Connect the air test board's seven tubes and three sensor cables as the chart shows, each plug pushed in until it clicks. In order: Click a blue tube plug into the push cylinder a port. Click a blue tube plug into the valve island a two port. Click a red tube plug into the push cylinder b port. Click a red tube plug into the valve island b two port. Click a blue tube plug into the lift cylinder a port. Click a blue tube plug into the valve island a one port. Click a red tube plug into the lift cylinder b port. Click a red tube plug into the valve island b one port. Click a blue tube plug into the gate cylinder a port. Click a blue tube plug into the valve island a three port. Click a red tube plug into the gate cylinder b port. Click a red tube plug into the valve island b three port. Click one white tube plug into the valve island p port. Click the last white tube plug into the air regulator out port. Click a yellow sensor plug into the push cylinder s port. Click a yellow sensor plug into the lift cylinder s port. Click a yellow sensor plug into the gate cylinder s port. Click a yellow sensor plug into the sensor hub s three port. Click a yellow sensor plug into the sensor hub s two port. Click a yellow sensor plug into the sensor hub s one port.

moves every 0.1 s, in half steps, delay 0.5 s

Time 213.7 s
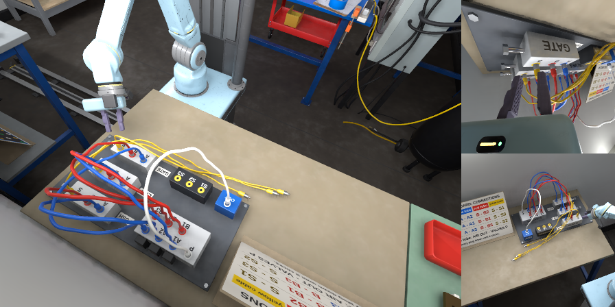C556 R424644364515577439599493516025e447554450

R563482496517524476503
R567482495517524476500
R568484492517524476500
R567484491517524476500
R565488489517524476500
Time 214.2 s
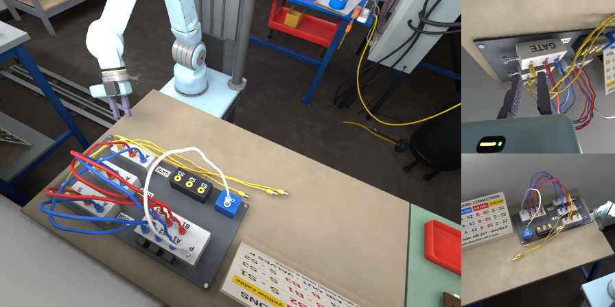C556 R430637370518582447596473491025e453551457

R565492489517524476500
R564494487517524476500
R561494487515524478500
R563494486515526478500
R563496486517526476500
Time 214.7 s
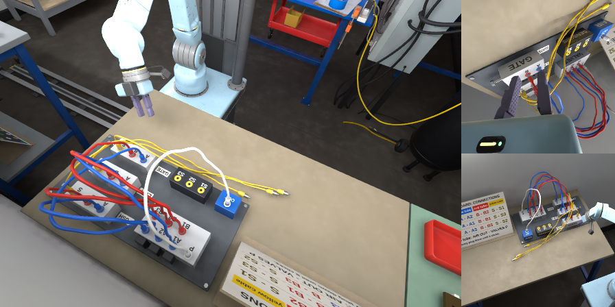C556 R448632368526585455583456465028e458551459

R563500483516524475500
R561502480516524475500
R561504480515524478500
R559506478515524478503
R559508478517524476503
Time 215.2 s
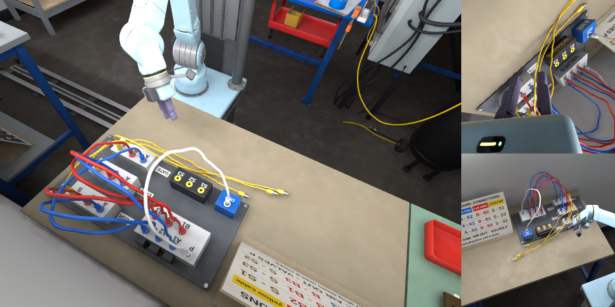C556 R466631364534585460560448440028e460551457

R558510477517524476500
R558510474515524478500
R558512474515524478500
R556516474515524478500
R556518471516524475500e517514461
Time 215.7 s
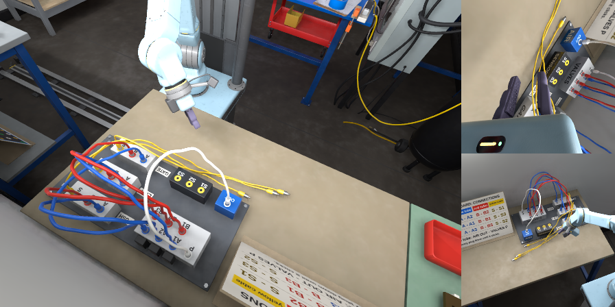C556 R483632358544582464531448421031e461552450

R555518469516524475500
R555520469515524478500
R552522466515524478500
R552524466515524478500
R551528465517524476500
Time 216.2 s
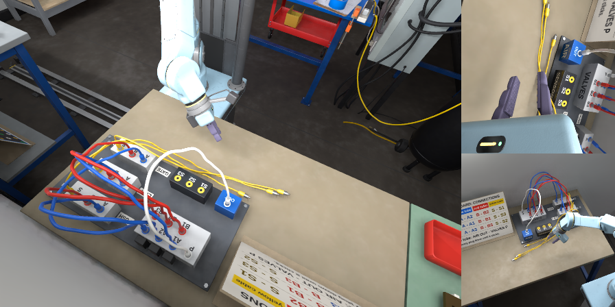C556 R499635351554577465501458409031e464556440

R551528465517524476500
R550530463515524478500
R550532463514524479500
R545532464512520480500
R538532470509516485500
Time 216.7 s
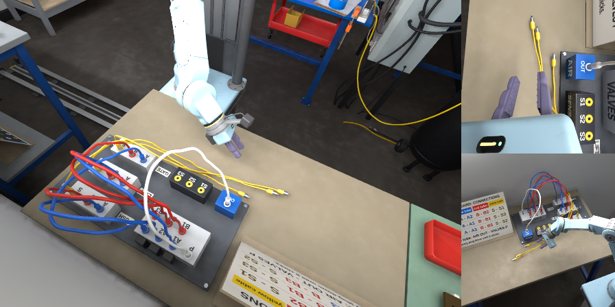C556 R514642341561569462471475408031e469561429

R528528478505512491500
R522526485503506495500
R513520490502502496500
R508512494
hold
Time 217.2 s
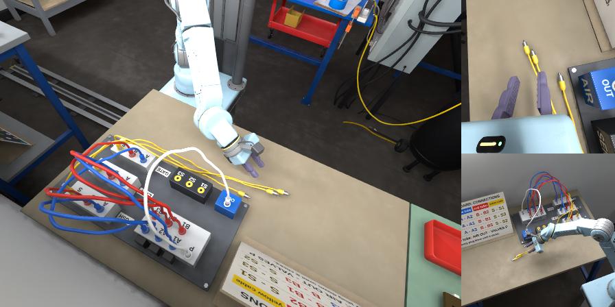C556 R527650331566562458449496414031e473569416

R501500502
hold
hold
R506502498500494500495
R511506494498486501488
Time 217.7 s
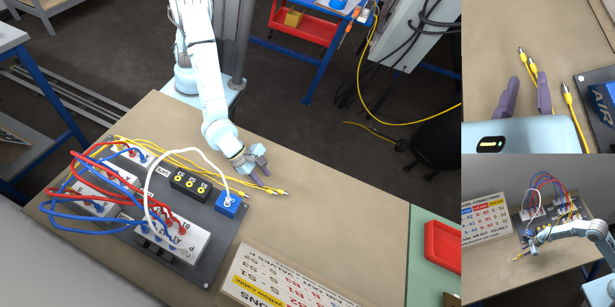C556 R531656328567560456445501417031e475574410

R517510492498476501500
R521514491500470500500
R524520489500474500500
R524526489500480500500
R523524490500488500500
R516524488
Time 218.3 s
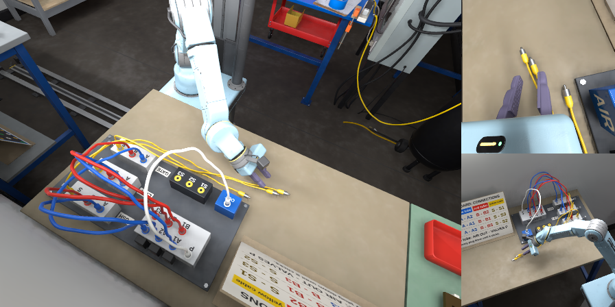C556 R532656327569560460450500414021e475576409

R506516485
R498512481
R494510487
R497510492
R498510497
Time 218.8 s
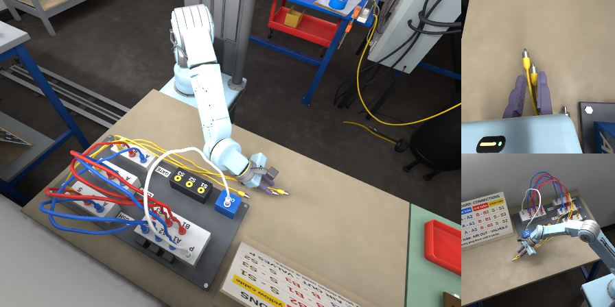C556 R538662324576561475469500405019e477584400

hold
R498510497498500501486
hold
hold
hold
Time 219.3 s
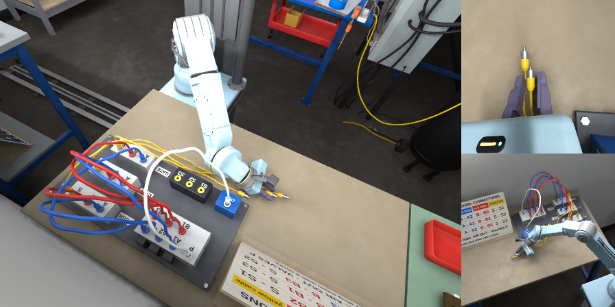C556 R539665321576560475469500405021e478588397

hold
hold
hold
hold
R498502497
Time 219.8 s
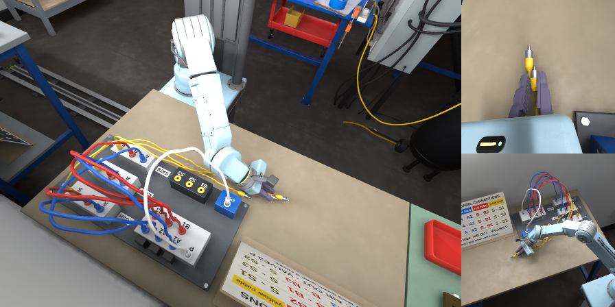C556 R539665321577559475469500405012e477588397

R496494498499500506500
R493478501497498510500
R488460504496494514500
R481452508496488521500
R475454510496486527500
R466466512494484531500
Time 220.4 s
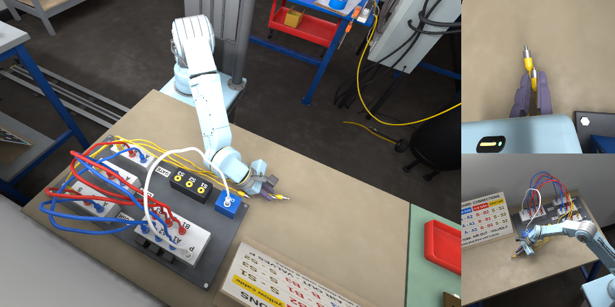C556 R539664321576560475469500405012e477588397

R459478512492482532500
R456486515492482532500
R454488516493484533500
R456488515493484533500
R456488515493482533500
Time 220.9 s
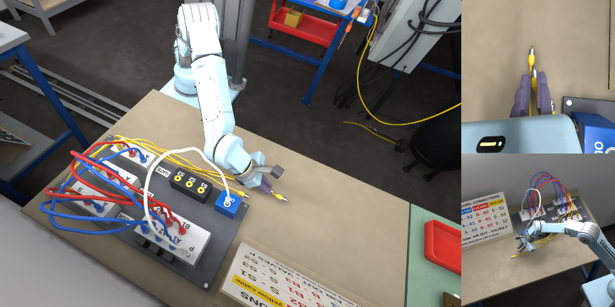C556 R534655323568571479477493403012e481582404

R454488516493482533500
R454488516492482535500
R456488515493482533500
R453486515493482533500
R454486513493482533500
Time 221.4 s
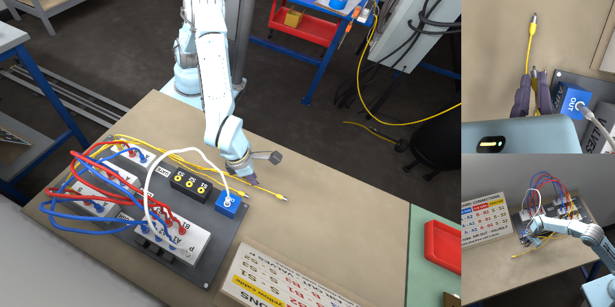C556 R522650327546587483498482402012e484576410

R454486513493484533500
R454486513492484535500
R453486515492482535500
R456486515493482533500
R454486513492482532500
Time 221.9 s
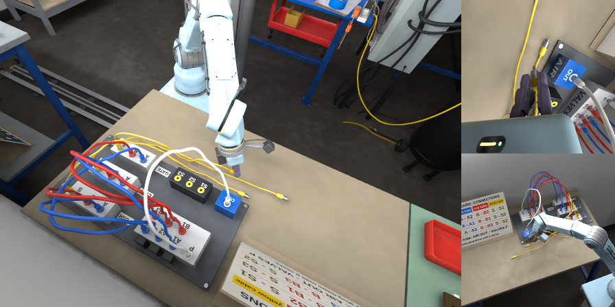C556 R509646331520596482521478405012e486572416

R454482513492482532500
R453484512493484533500
R453490505493484533500
R451496496492484532500
R448504483494486528500
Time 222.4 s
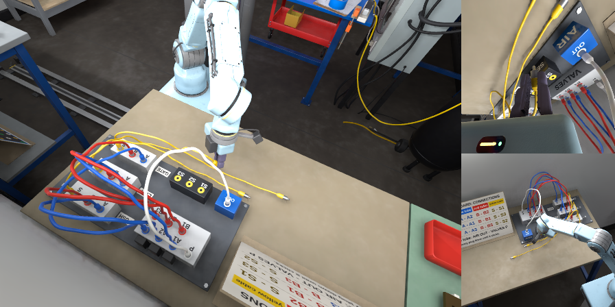C556 R497642335492597477543482411012e489567423

R449512471494488525500
R454518468495490519500
R466520473496492514500
R478516482
R491512492500498503500
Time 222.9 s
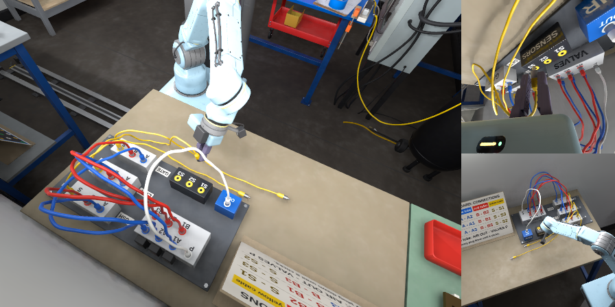C556 R483639337468589467561492421012e491564429

R498508497
hold
R500502500
hold
hold
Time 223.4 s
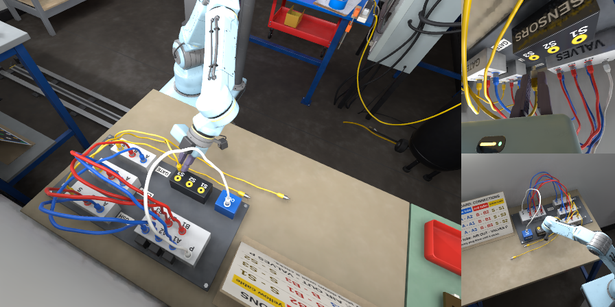C556 R473642330458582461568500427012e492568424

R495504497
R491508492
R491510492
R496510495
R499510498
R500512500
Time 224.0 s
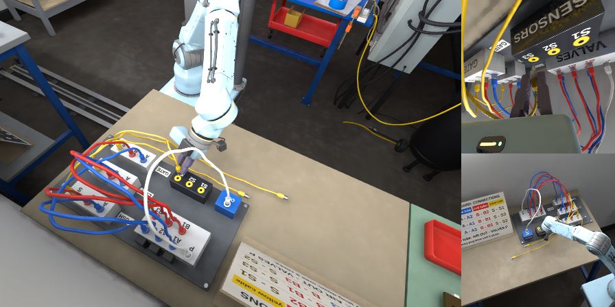C556 R472644329457581461569500427012e493568424

R498512501
R500514500
R500516500
R500518500
R500522500
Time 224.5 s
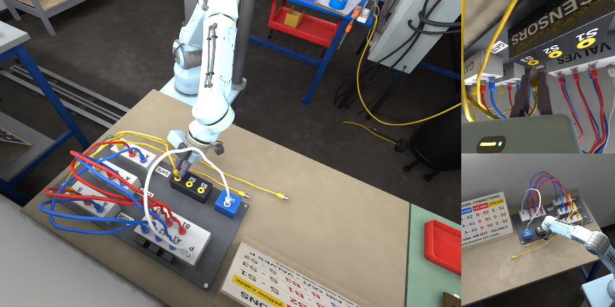C556 R470647328458581461569500427012e492570422

R500524500
R498520501
hold
R497512500
hold
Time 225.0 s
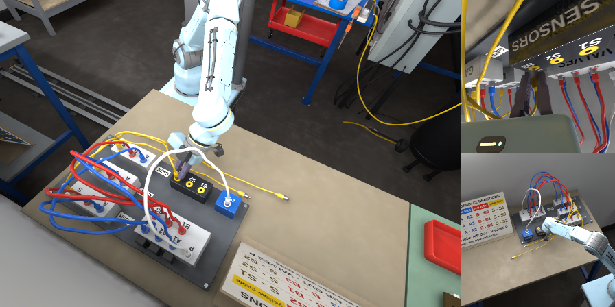C556 R470649328457581460569500427012e493570421

R497510500502500499514
R498506501500500500500
R498498501500500500507
R498498501500502500500
hold
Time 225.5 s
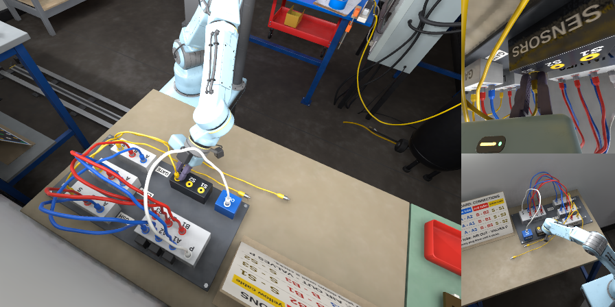C556 R471651328457581460569500427012e494571420

hold
hold
R502496503
R508494507500500500503
R518486513
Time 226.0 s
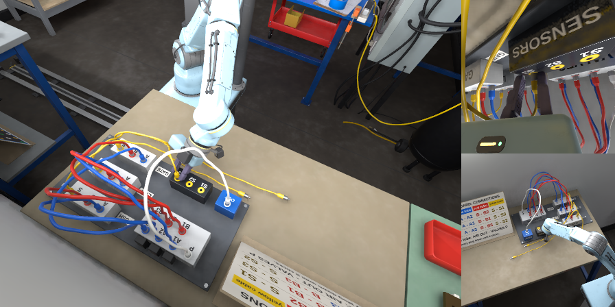C556 R471651328457581460569500427022e494571421

R529480523502500499504
R537472534502504493500
R542468540502508486500
R545470538502512480500
R545476531504516473500
R543488519505518471500
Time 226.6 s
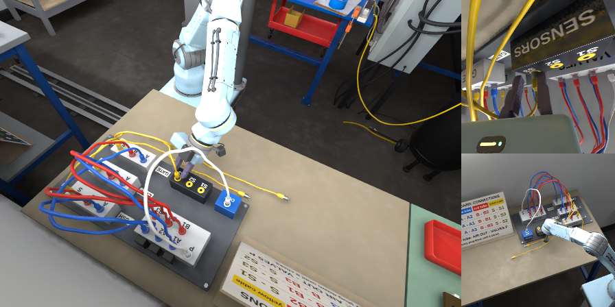C556 R472649330457581460568500427024e495570422

R542498508505518468500
R542506498505518468500
R537510491505518468503
R540510489505520468503
R540510489505520468500
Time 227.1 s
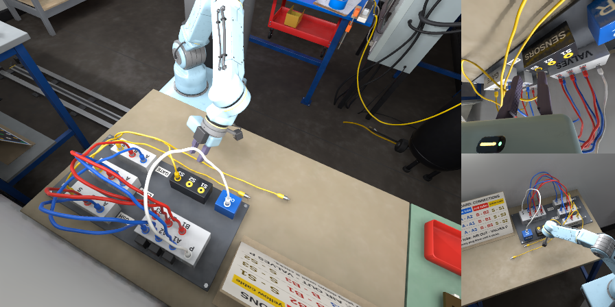C556 R484642339466587465561492421026e493564431

R541512490505518468500
R540510489505518468500
R540508489504518466500
R540508489504518466500
R538510487505520468500
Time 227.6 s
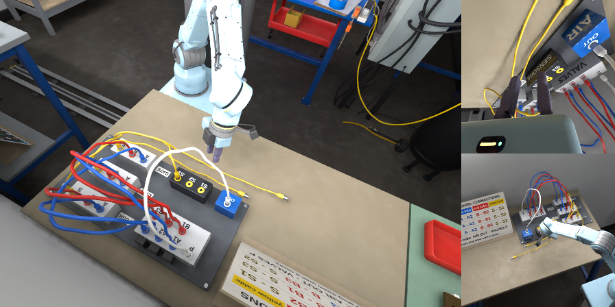C556 R495643339488596473541480411029e490565428

R538510487505520468500
R540508489505518468500
R540506489504518466503
R540508486502518468503
R538508487504518469500
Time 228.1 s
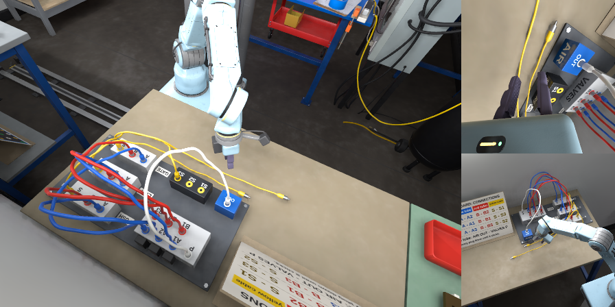C556 R507645336514596477516474405029e487567423

R540506489505520468500
R537506489505518468500
R537506489505518468500
R538508487504520466500
R538506487502520468500
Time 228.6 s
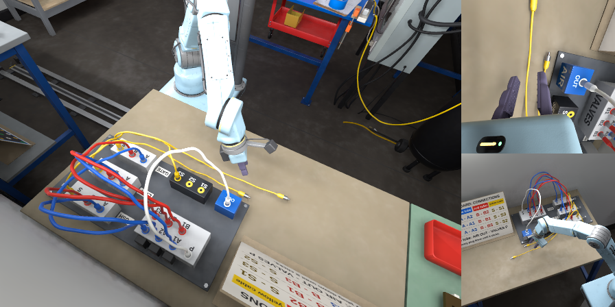C556 R518648332538589475491477403032e484570418

R536506487505518471500
R534512488504514473500
R530516486501512479500
R524518489500508484500
R519518492501504492500
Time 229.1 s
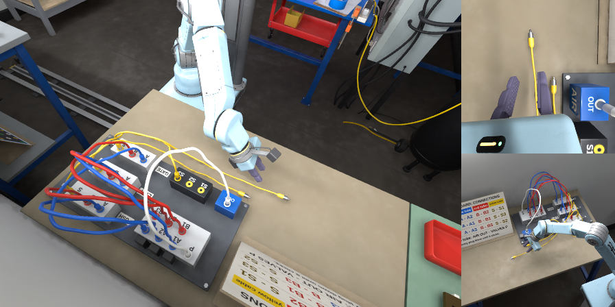C556 R529650328559575470467488406032e480573413

R513516494
R509512498
hold
R500502500
hold
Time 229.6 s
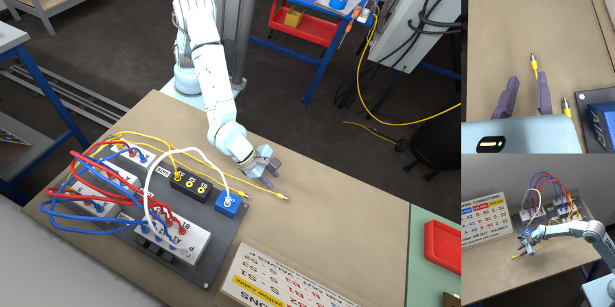C556 R538653325570562463454499411032e478577407

hold
R508506497502498499491
R517514492500494497487
R527526489499490498500
R531530488500488500500
R528532490500492500500
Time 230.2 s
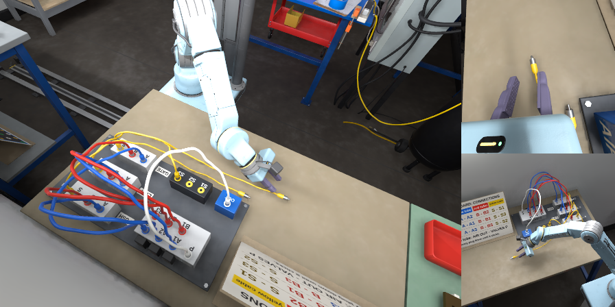C556 R539656324570561463453500412032e478579405

R517528492500496500500
R509520495
R504514499
R503506500
hold
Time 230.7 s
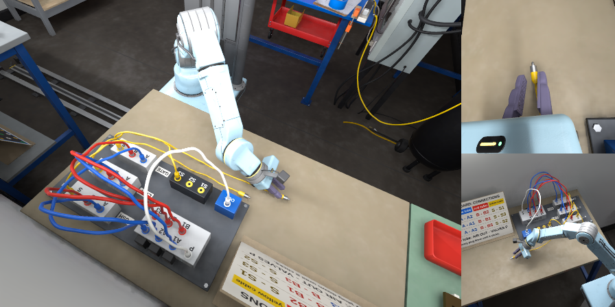C556 R546662321573560468460501408019e480585401

hold
R500502500500500500488
hold
hold
hold
hold
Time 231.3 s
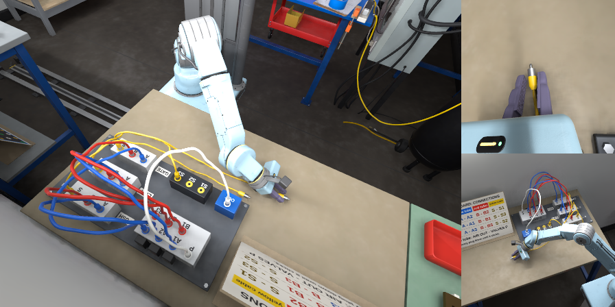C556 R547665321574560469461500408019e482589398

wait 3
R500496500
R498488501500498503500
R494470502498496507500
R488458504497494512500
R481454508496490521500
R473456508497486528500
